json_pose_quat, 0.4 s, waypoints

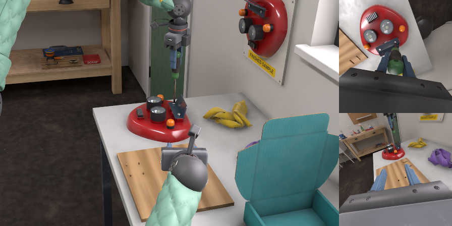R 669 209 963, -16 95 -27, 99 16 -1, 50. L 597 715 999, -1 2 -100, 34 94 1, 32. Camera 741 -808 1608, -9 88 -47, 99 12 4
{"right": {"position": [0.669, 0.209, 0.963], "rotation": [0.464, -0.516, -0.605, -0.390], "gripper": 0.050}, "left": {"position": [0.597, 0.715, 0.999], "rotation": [0.006, -0.173, -0.985, -0.008], "gripper": 0.032}}

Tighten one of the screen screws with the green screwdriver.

{"left": {"position": [0.596, 0.717, 0.997], "gripper": 0.000}}
